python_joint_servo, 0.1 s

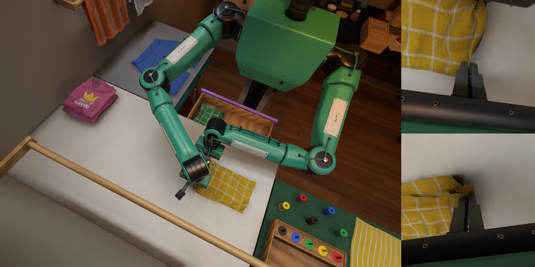R joints 74 22 -83 76 -99 91 53, 648 -91 822, -12 2 -99, 1 -100 -2, 3. L joints 71 6 -87 92 59 -91 84, 545 -90 820, 20 2 -98, -1 -100 -2, 3. Torso joints 595. Base. Camera 896 -35 1664, -48 -14 -87, -42 90 9
right.servo_j([1.290, 0.379, -1.445, 1.328, -1.723, 1.586, 0.926])
right.gripper.move(0.003)
left.servo_j([1.234, 0.109, -1.520, 1.604, 1.034, -1.595, 1.467])
left.gripper.move(0.003)
torso.move(0.595)
base.move(0.000, 0.000, 0.000)

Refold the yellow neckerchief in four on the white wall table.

right.servo_j([1.315, 0.340, -1.447, 1.314, -1.718, 1.617, 0.954])
right.gripper.move(0.006)
left.servo_j([1.242, 0.160, -1.490, 1.659, 1.056, -1.601, 1.461])
left.gripper.move(0.000)
